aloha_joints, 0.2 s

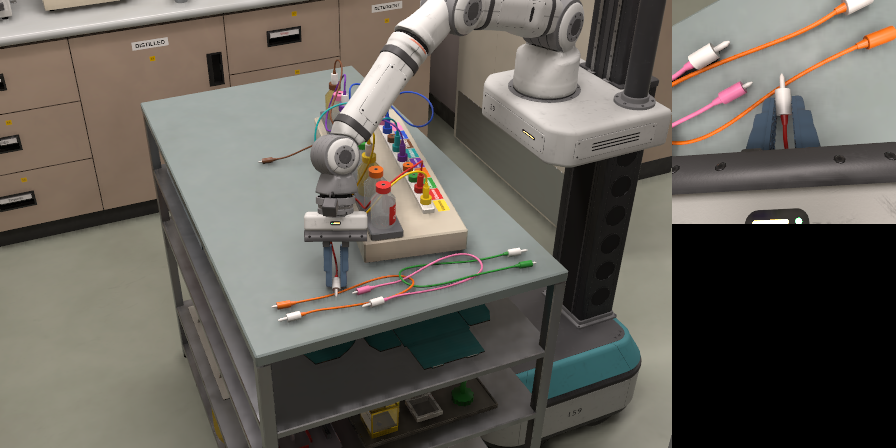R joints -24 65 61 26 39 119, 738 369 15, 17 37 -91, 92 -39 1, 15. Torso joints 578. Base. Camera 1173 1487 924, -30 -78 -55, -92 38 -3
[-0.420, 1.134, 1.056, 0.451, 0.677, 2.073, 0.13, 0.578, 0.000, 0.000, 0.000]

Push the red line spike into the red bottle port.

[-0.419, 1.135, 1.052, 0.451, 0.682, 2.075, 0.00, 0.578, 0.000, 0.000, 0.000]
